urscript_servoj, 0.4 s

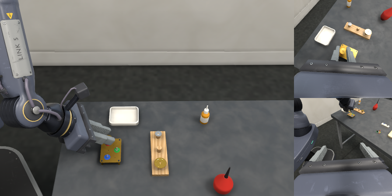R joints -5 36 -2 88 38 74 61, 468 -29 159, -22 80 -55, 96 29 4, 110. L joints 12 24 2 119 -88 59 -47, 415 425 52, 15 68 -72, 98 -21 0, 21. Torso joints 425. Camera 833 235 667, -55 41 -73, 58 82 2
servoj([-0.0865, 0.6197, -0.0294, 1.5351, 0.6639, 1.2886, 1.0718]) # right
rq_move(0) # right
servoj([0.2018, 0.4180, 0.0395, 2.0767, -1.5403, 1.0245, -0.8190]) # left
rq_move(206) # left
set_torso([0.425])

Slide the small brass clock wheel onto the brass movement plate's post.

servoj([0.1992, 0.4361, 0.0363, 2.0913, -1.5635, 1.0213, -0.7822]) # left
rq_move(212) # left
